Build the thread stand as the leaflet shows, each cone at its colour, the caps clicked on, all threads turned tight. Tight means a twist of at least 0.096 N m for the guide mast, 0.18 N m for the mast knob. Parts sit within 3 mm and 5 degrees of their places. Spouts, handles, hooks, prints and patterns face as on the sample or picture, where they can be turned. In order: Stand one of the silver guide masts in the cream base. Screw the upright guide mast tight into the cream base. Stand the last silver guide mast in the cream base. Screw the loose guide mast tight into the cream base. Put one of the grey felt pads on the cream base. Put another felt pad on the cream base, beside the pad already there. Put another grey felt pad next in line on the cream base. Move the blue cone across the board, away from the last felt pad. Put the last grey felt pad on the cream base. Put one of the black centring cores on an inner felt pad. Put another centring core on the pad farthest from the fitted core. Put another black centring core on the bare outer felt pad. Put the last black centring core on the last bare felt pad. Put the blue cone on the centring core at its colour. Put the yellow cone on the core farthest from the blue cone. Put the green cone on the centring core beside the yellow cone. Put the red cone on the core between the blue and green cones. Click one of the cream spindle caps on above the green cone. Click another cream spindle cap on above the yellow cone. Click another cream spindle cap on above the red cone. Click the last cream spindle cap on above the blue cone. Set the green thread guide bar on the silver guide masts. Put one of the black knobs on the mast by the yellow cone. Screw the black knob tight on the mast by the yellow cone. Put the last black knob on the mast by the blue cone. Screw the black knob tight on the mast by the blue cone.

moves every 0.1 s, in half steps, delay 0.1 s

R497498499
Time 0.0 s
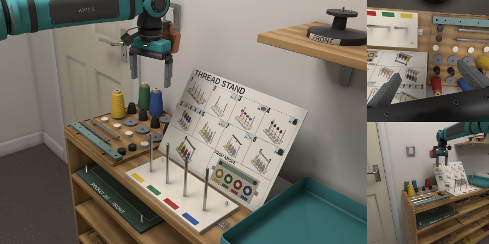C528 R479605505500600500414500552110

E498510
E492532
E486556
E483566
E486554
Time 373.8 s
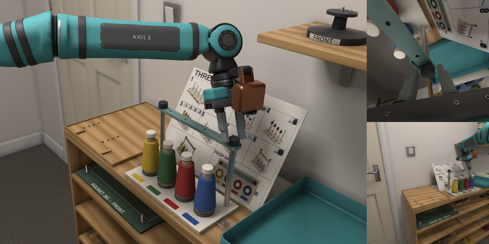C528 R535615440522590463585501552036

R499496499501386499500
R497496500502390499500
R497496499501396497500
R497496499501398497500
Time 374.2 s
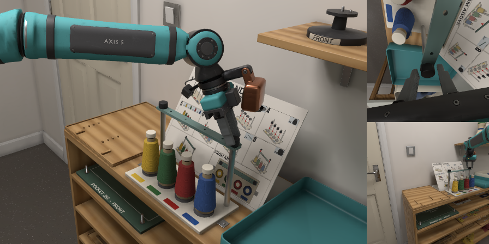C528 R535615439540591486532501595036

R498496498502400498500
R498496500502400498500
R498496500502398498500
R498496499502396501500
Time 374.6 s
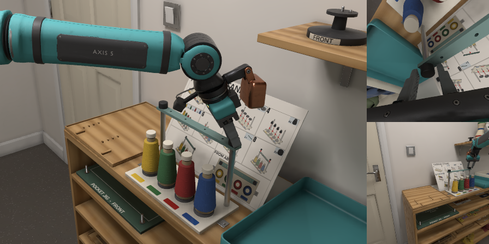C528 R535615439541590512472500596036

R498496499502392501500
R498498499500388500500
R497496500501382499500
R497496500502394499500
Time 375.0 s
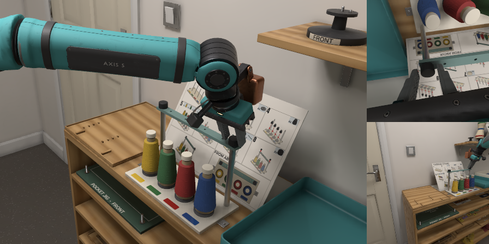C528 R535615440526590534420500560036

R497498499501430502500
R496498499501468502480
hold
hold
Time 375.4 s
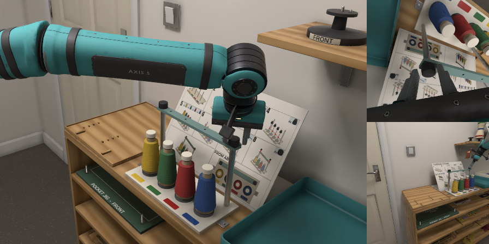C528 R535615440507590543401500516035

hold
R498496498500516500500
R498496498500554500500
R496496499500590500500
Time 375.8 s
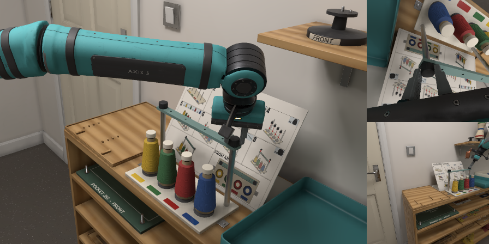C528 R535615440509590543402500520026

R496496499500610500500
R496496500500614500500
R497496499500610500500
R497496500500606500500
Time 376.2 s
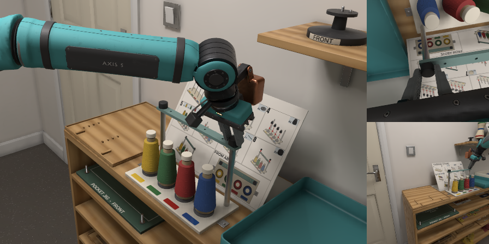C528 R535615440532590529433500575026

R496496499500602500500
R496496500501602498500
R496496501501602498500
R496496499500602500500
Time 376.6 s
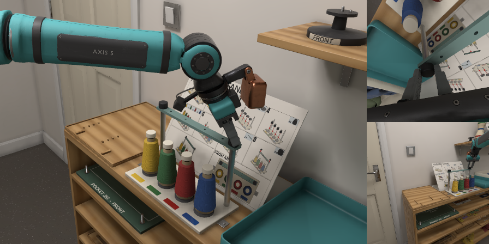C528 R535615439543590505489500599026

R496496500500602500500
R496496500500606500500
R496496501500610500500
R496496502500616500500
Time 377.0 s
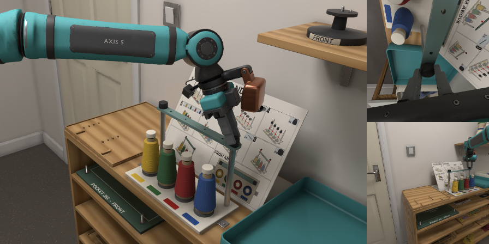C528 R535615439538590479550500587026

R496496501500620500500
R497496500500622500500
R497496500500618500500
R497496501500586500500
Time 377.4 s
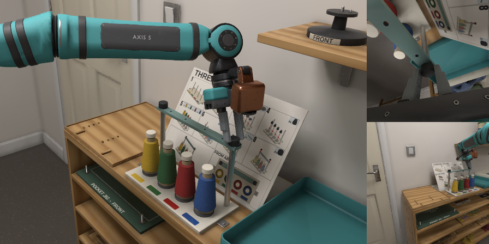C528 R535615439514590459594500533026

hold
hold
hold
hold
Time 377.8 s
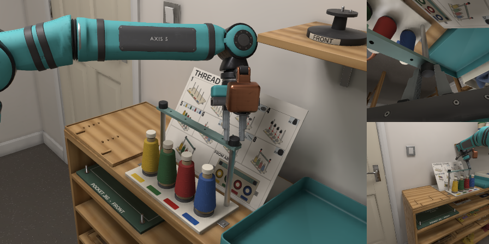C528 R535615439502590457600500505026

R498496502500500500510
hold
hold
hold
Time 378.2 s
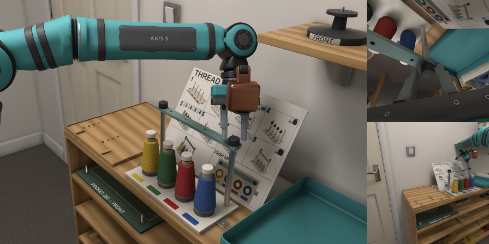C528 R535615440502590457600500505036

R496498498500482500500
R496498498500444500500
R496496500500408500500
R496494499502386498500
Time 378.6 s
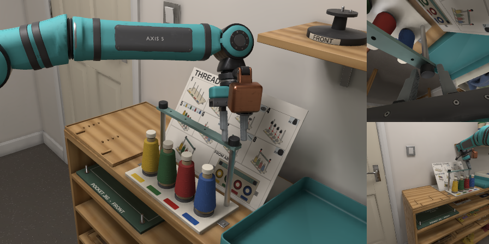C528 R535615439510590458597501523036

R496496499501380498500
R498496499501380498500
R497496500501384498500
R497496500502390499500
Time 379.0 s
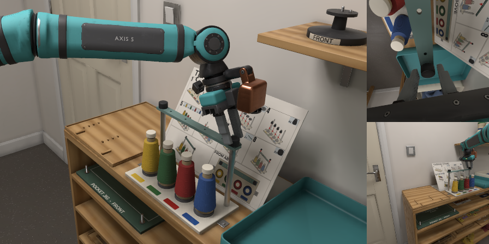C528 R535615439534590475559501581036

R497496499501394497500
R497496499501398497500
R498496498502398498500
R498496498502400498500
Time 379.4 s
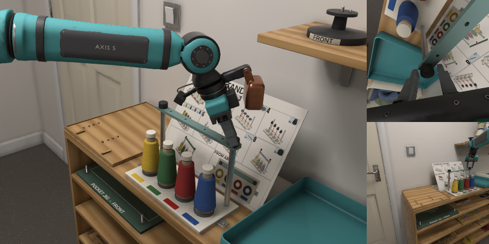C528 R535615440543590500499500600036

R498496500502398498500
R498496500500398500500
R498496499500394500500
R498496499500388500500
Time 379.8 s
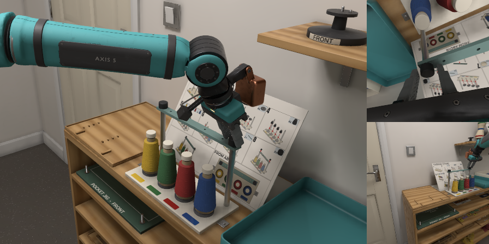C528 R535615440535590525441500581036

R497496500503384500500
R497498500503386500500
R497498499503420501500
R496498499501458502480
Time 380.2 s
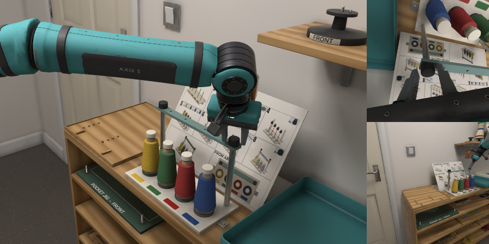C528 R535615440512590542403500526036

R494496499
hold
R498496498500500500500
R498496498500506500500
R498496498500540500500
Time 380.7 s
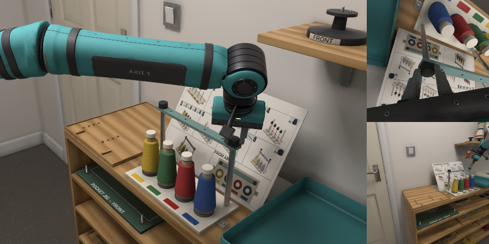C528 R535615440507590543401500516026

R496496499500580500500
R496498499500608500500
R496498500500616500500
R497498499500612500500
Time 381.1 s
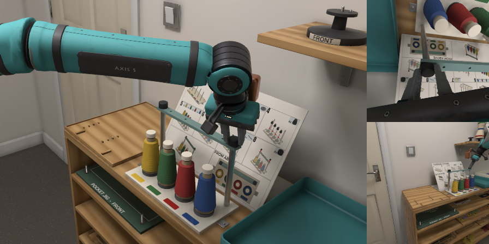C528 R535615440522590537414500551026

R497498500500606500500
R496498499500602500500
R496496500500602500500
R496496500500602500500
